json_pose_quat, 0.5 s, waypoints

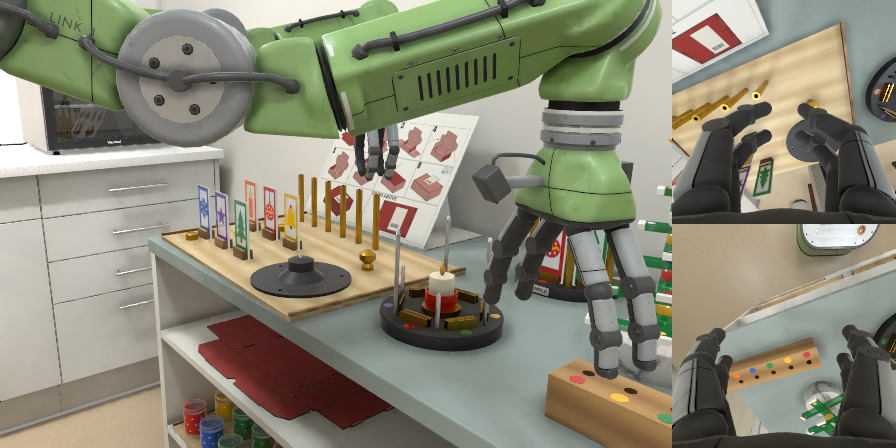R 484 -331 148, 0 0 -100, 0 100 0, 126, tips 18 -74 147, 18 74 147, -18 74 147, -18 -74 147. L 572 284 175, 0 -1 -100, -9 -100 1, 28, tips 18 22 147, 18 -22 147, -18 -22 146, -18 22 147. Base. Camera 145 -712 353, 32 91 -25, 94 -33 1
{"right": {"position": [0.484, -0.331, 0.148], "rotation": [0.001, 0.000, -1.000, 0.000], "gripper": 0.126, "thumb": [0.018, -0.074, 0.147], "index": [0.018, 0.074, 0.147], "middle": [-0.018, 0.074, 0.147], "ring": [-0.018, -0.074, 0.147]}, "left": {"position": [0.572, 0.284, 0.175], "rotation": [0.003, 0.999, -0.047, -0.001], "gripper": 0.028, "thumb": [0.018, 0.022, 0.147], "index": [0.018, -0.022, 0.147], "middle": [-0.018, -0.022, 0.146], "ring": [-0.018, 0.022, 0.147]}, "base": [0.000, 0.000, 0.000]}

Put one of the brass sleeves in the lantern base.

{"right": {"position": [0.484, -0.330, 0.148]}, "left": {"position": [0.576, 0.327, 0.126], "rotation": [-0.001, 0.999, -0.039, 0.001], "middle": [-0.018, -0.023, 0.146]}}
